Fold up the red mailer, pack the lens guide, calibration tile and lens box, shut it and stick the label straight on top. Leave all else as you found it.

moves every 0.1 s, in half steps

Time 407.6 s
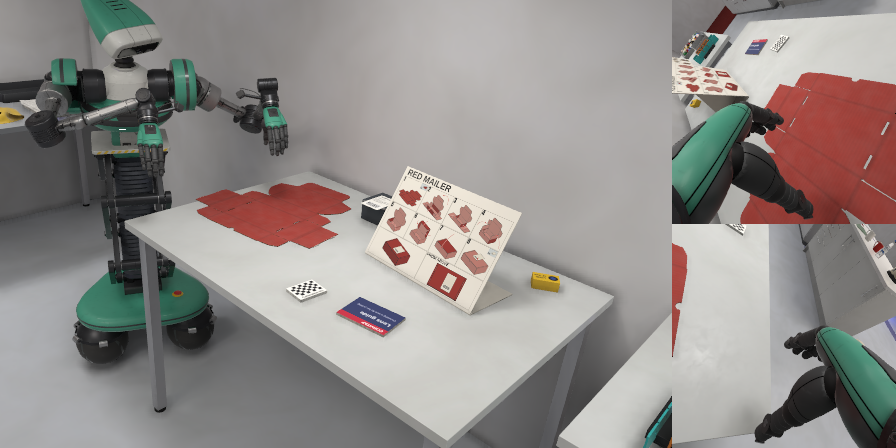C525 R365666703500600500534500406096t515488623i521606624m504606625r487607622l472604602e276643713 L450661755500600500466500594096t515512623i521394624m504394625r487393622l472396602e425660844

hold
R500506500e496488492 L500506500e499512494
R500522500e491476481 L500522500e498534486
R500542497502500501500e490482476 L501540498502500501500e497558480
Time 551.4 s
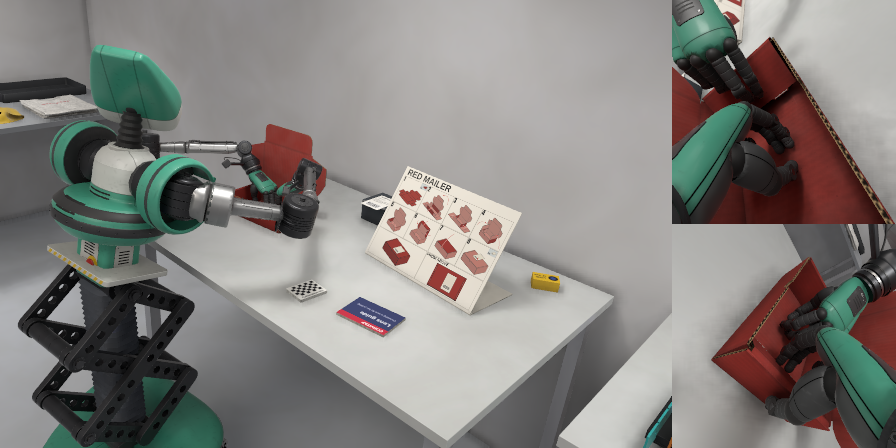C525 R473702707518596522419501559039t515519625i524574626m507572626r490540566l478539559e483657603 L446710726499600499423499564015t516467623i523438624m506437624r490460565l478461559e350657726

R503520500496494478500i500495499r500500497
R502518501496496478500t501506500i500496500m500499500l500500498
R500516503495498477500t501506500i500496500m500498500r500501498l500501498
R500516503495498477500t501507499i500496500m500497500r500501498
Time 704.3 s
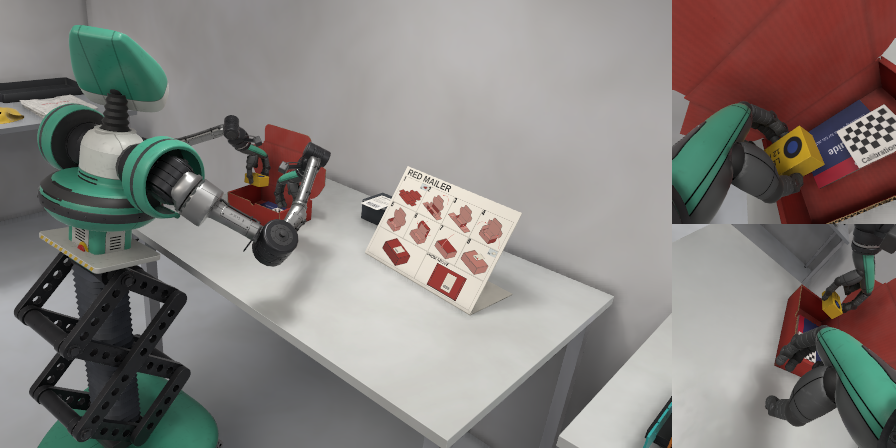C525 R473679667500600500435500576040t515519624i524574625m506574625r490540566l478539560e470666579 L443683734499600500437500423039t515482624i524428625m506428626r489457556l478458551e346661716

hold
hold
L499500502
hold
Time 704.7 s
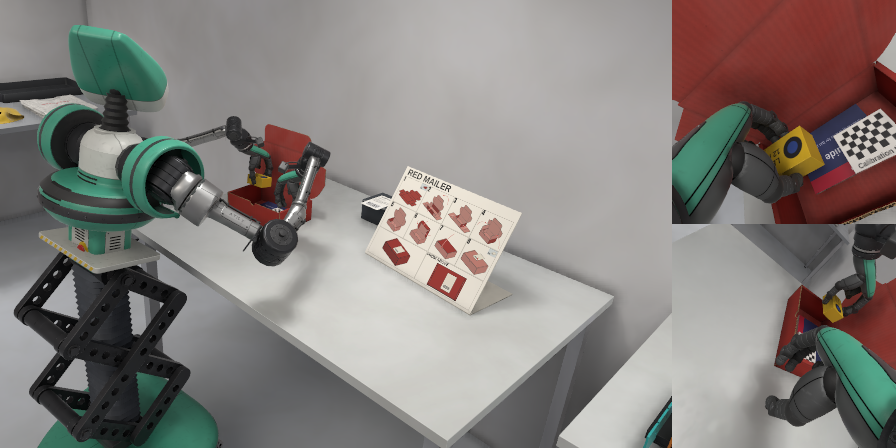C525 R473679667500600500435500576040t515519624i524574625m506574625r490540566l478539560e470666579 L444683734500600501436500423039t515482624i524428625m506428626r489457556l478458551e346661716

L503510500
L503522500
L503542500500498497500
L504554498
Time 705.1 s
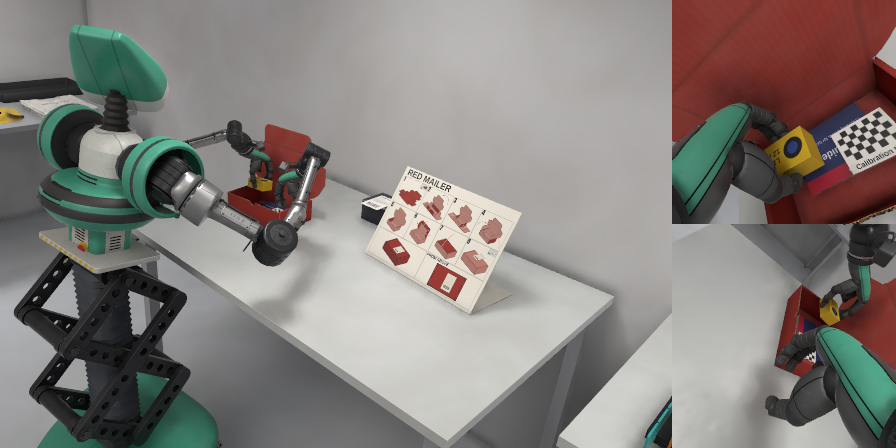C525 R473679667500600500435500576040t515519624i524574625m506574625r490540566l478539560e470666579 L445688734501600500436501423039t515482624i524428625m506428626r489457556l478458551e346663715

L504558498
L504552498
L501546498
L501540498
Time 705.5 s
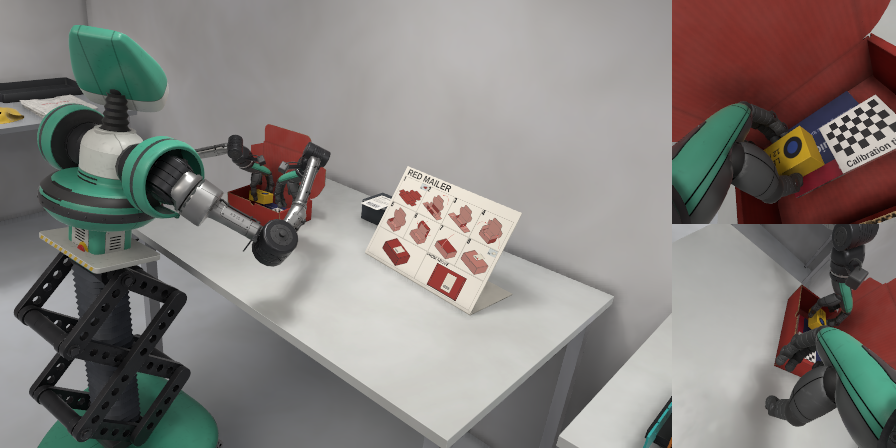C525 R473679667500600500435500576040t515519624i524574625m506574625r490540566l478539560e470666579 L446698733501600500437501423039t515482624i524428625m506428626r489457556l478458551e345667713

L500530500
L500520500
L500510500
hold
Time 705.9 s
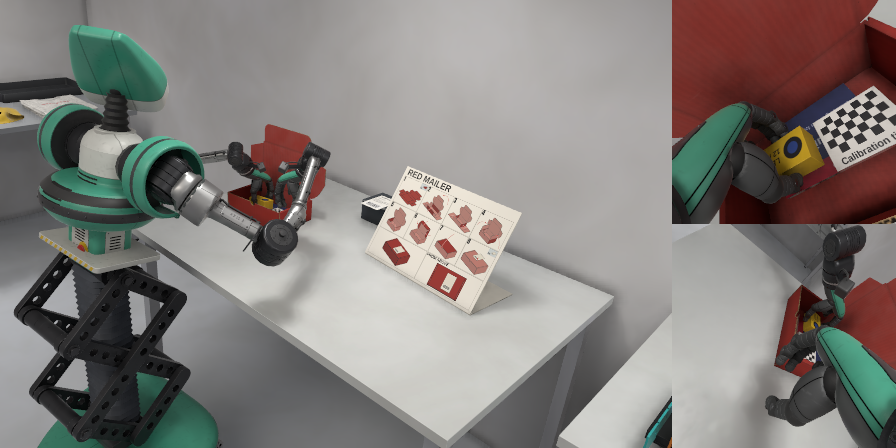C525 R473679667500600500435500576040t515519624i524574625m506574625r490540566l478539560e470666579 L446704733501600500437501423039t515482624i524428625m506428626r489457556l478458551e345669712

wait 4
L499498502
hold
hold
hold
L498500499
